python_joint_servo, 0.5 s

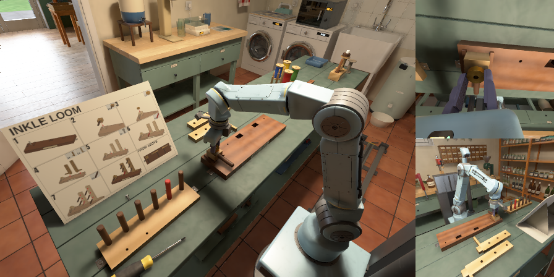R joints -33 17 -24 95 -17 84 145, 505 115 80, -2 0 -100, 31 -95 0, 30. Torso joints 276. Camera 140 576 601, 51 -57 -65, -72 -70 5
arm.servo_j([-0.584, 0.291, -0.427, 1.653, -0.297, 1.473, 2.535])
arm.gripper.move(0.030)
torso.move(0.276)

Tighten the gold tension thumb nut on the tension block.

arm.servo_j([-0.479, 0.308, -0.281, 1.614, -0.346, 1.478, 1.815])
arm.gripper.move(0.045)
